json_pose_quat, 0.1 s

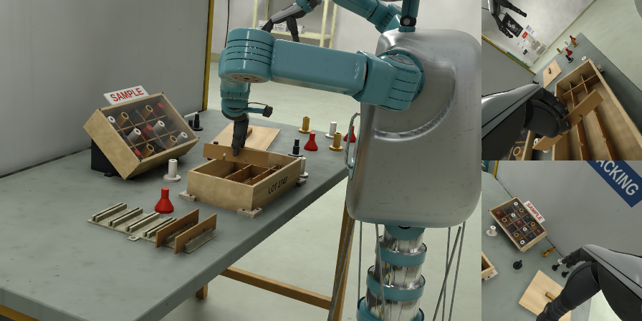R 452 -350 348, 0 0 -100, 100 0 0, 96, tips 15 -12 123, 21 106 124, 4 106 125. L 444 39 129, 7 -3 -100, -20 98 -4, 0, tips 15 -40 124, 24 -53 125, 7 -54 125. Base. Camera -40 1622 628, 27 -91 -30, -95 -31 8
{"right": {"position": [0.452, -0.350, 0.348], "rotation": [0.000, 0.707, 0.707, -0.001], "gripper": 0.096, "thumb": [0.015, -0.012, 0.123], "index": [0.021, 0.106, 0.124], "middle": [0.004, 0.106, 0.125]}, "left": {"position": [0.444, 0.039, 0.129], "rotation": [0.033, -0.103, 0.994, -0.016], "gripper": 0.000, "thumb": [0.015, -0.040, 0.124], "index": [0.024, -0.053, 0.125], "middle": [0.007, -0.054, 0.125]}, "base": [0.000, 0.000, 0.000]}

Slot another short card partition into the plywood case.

{"left": {"position": [0.435, 0.001, 0.130], "rotation": [0.034, -0.025, 0.999, -0.022], "thumb": [0.017, -0.059, 0.117], "index": [0.022, -0.045, 0.121], "middle": [0.006, -0.044, 0.120]}}
